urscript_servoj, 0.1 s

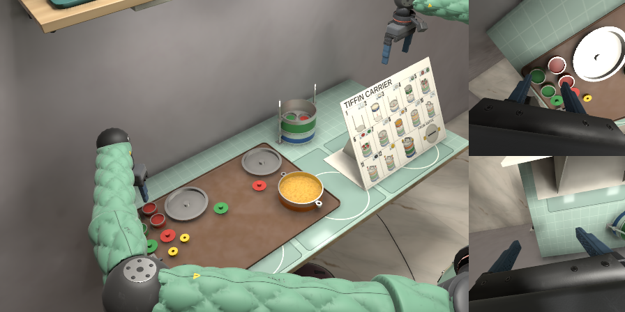R joints 111 70 -99 100 -81 99 -149, 732 -519 241, 0 0 -100, 1 100 0, 110. L joints 108 52 -116 78 -76 81 -25, 897 490 104, 0 -1 -100, -74 -67 1, 58. Torso joints 540. Base. Camera 65 690 946, 61 -42 -67, -62 -78 -8
servoj([1.9451, 1.2142, -1.7263, 1.7433, -1.4118, 1.7362, -2.6020]) # right
rq_move(0) # right
servoj([1.8867, 0.9075, -2.0201, 1.3596, -1.3311, 1.4132, -0.4421]) # left
rq_move(120) # left
set_torso([0.540])
set_base([0.000, 0.000, 0.0000])

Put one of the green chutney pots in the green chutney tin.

servoj([1.8627, 0.9233, -2.0257, 1.3439, -1.3495, 1.3947, -0.4391]) # left
set_base([0.000, 0.000, 0.0002])
